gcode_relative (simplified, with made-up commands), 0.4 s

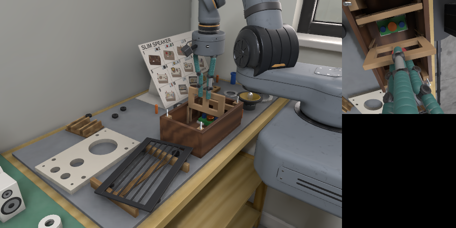R 447 -151 161, -1 -1 -100, -87 -48 2, 19. Base. Camera 20 584 524, 55 -70 -47, -79 -62 0

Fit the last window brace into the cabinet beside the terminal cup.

G91 G1 X-0.2 Y0.3 Z-4.1 A0.0 B0.0 C0.0 S14.0
